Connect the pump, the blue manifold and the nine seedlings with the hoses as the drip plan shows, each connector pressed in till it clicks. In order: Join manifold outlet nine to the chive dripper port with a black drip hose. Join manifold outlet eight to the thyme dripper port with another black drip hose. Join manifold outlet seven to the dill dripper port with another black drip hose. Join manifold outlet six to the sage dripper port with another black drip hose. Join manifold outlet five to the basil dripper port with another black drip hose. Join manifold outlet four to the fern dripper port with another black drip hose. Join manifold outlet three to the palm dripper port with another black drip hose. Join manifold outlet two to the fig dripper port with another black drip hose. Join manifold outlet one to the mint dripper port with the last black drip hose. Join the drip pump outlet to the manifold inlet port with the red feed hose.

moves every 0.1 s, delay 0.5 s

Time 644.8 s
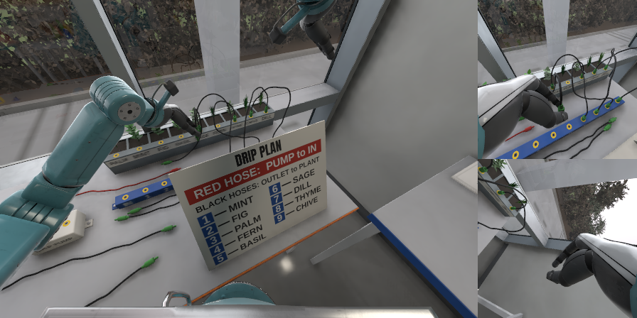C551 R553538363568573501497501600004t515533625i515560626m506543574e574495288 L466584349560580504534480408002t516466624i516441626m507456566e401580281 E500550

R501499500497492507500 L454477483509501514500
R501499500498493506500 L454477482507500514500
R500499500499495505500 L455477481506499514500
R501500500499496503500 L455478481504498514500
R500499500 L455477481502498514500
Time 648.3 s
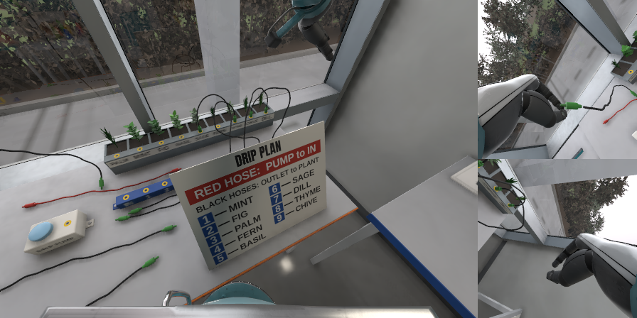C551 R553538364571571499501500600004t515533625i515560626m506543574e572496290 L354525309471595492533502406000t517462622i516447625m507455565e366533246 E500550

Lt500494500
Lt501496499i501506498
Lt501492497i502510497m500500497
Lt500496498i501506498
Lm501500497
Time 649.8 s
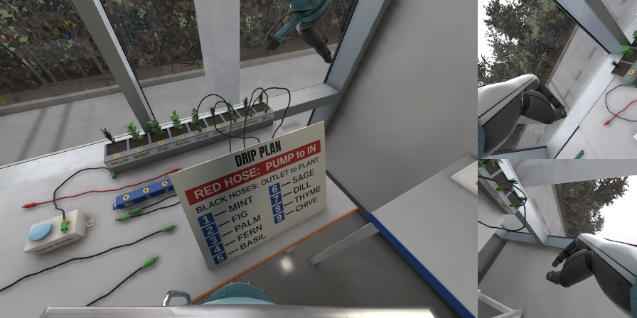C551 R552540363571571499501500600007t515531625i516562626m506543574e572496290 L355527310469595494532504405000t515461624i517449625m506456569e365534244 E500550

hold
hold
hold
hold
L500500500
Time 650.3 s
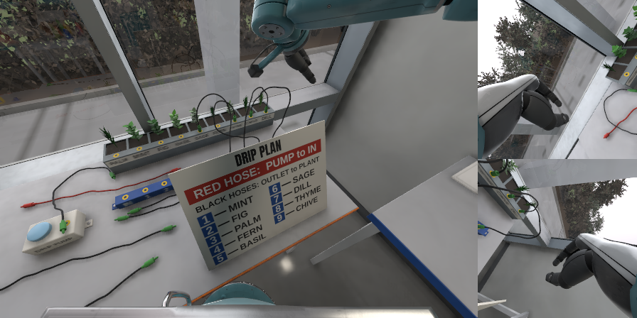C551 R546551361570571500501499600010t515529625i516564626m506543574e569501294 L363545316462592503524513404010t515471624i515435626m506456574e364534231 E500550

hold
hold
L499499500
hold
L500500500
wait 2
B498502502
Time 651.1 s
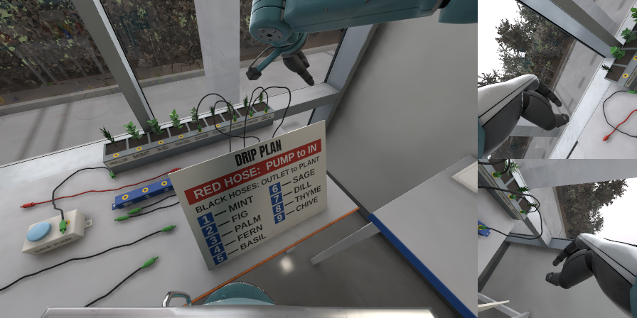C551 R545551361570571500501499600010t515529625i516564626m506543574e569501294 L364546316462593504523513404010t515471624i515435626m506456574e364535229 E500550

B491507509
R499500499501500500500 B480515520
L497500497501500500500 B469523530
B461530538
B456534543
B453535545
B453535545
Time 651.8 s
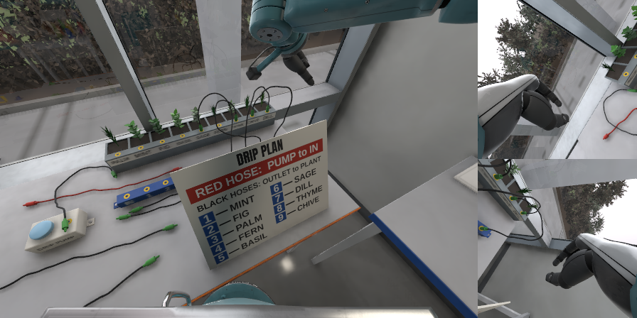C551 R545552361570572500501500600010t515529625i516564626m506543574e568501293 L363546316462592503523513404010t515471624i515435626m506456574e363534228 E500550

B456532543
B463528537
B471522529
B481515519
B491507509
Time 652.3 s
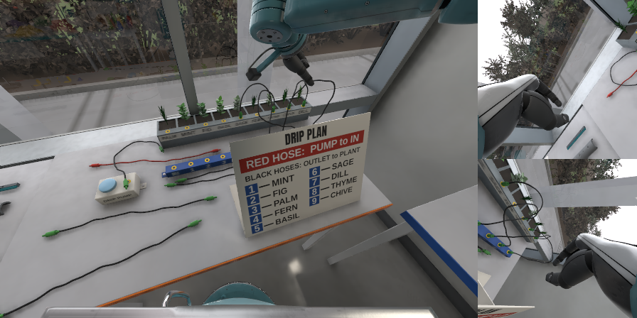C551 R545552361570571500501499600010t515529625i516564626m506543574e569501293 L363546316462592504523514404010t515471624i515435626m506456574e364534229 E500550

hold
hold
R501500501
hold
hold
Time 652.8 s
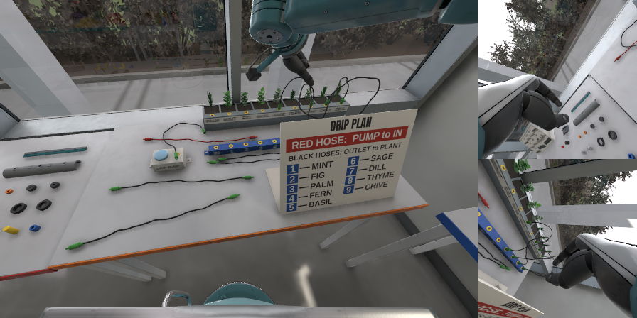C550 R545551361570571500501499600010t515529625i516564626m506543574e570501294 L363546316462593504523514404010t515471624i515435626m506456574e365534229 E500550

hold
hold
R495510498 L506514503501501502500
R489521496 L512529507503503504500
R484532496501500500500 L516540510503503505500
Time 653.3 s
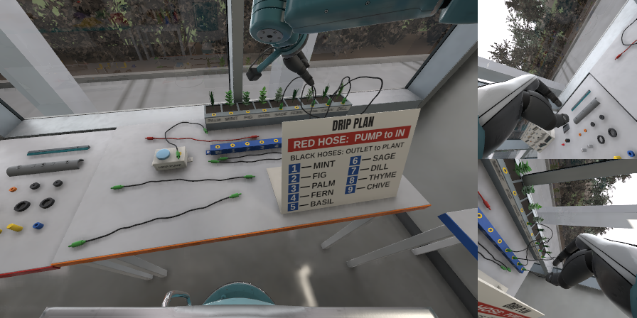C551 R545551361570571500501499600010t515529625i516564626m506543574e569501294 L363546316462592504523514404010t515471624i515435626m506456574e364534229 E500550

R482538495 L519545511503503506500
R480544494501499501500 L520548509503504507500
R479546493e486530513 L521548507503504507500
R479547492501499500500 L520546505502502507500
R480548493 L519545505500501508500
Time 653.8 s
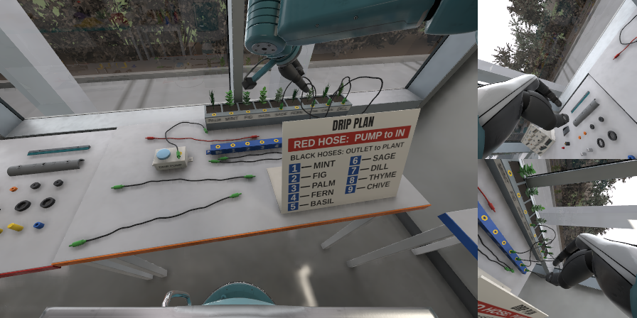C551 R542557360570571501501498600010t515529625i516564626m506543574e568503295 L366554318459591507520517404010t515471624i515435626m506456574e364534227 E500550

R480548492502500500500 L518544505499501508500
R479548490 L518544505498501507500
R477547488501499500500e482545505 L518544507497500507500
R476546487501499500500e487552502 L518545509496499507500
R475544484e485555498 L518547511494498507500
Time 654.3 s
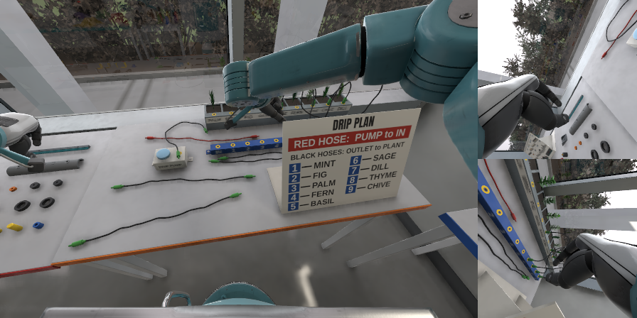C551 R532581356570572503500497600010t515529625i516564626m506543574e560516301 L376578322447584513513523404010t515471624i515435626m506456574e364536231 E500550

R474541481502500499500e482553493 L517547513493497507500e518531540
R475538480e482548489 L515545514492497506500
R478534483e482541487 L513541514493497505500
R485530488501499500500e486534488 L509536509494498503500
R491526492e490527489 L505529506496499502500
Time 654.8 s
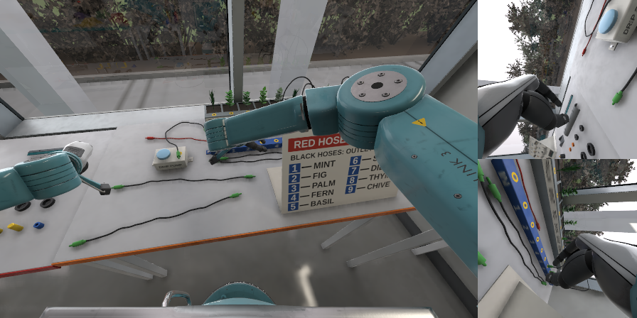C551 R520606351570572504500495600010t515529625i516564626m506543574e550538304 L386602326437577509510520402010t515471624i515435626m506456574e366548247 E500550

R496515496e495516494 L502517503
R498505499
hold
R500500500
hold
